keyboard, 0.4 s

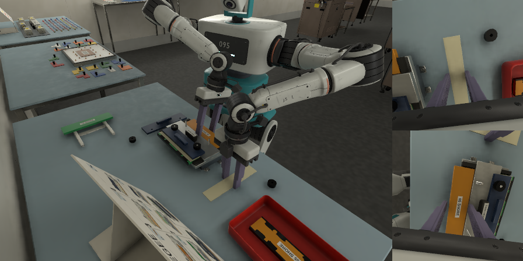R 35 506 700, -18 97 -14, -78 -23 -59, 56. L 108 542 487, 0 100 0, 60 0 -80, 39. Base. Camera 1404, 0 59 81, 100 0 0

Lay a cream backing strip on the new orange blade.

R> a5 r1 s3 L> x6
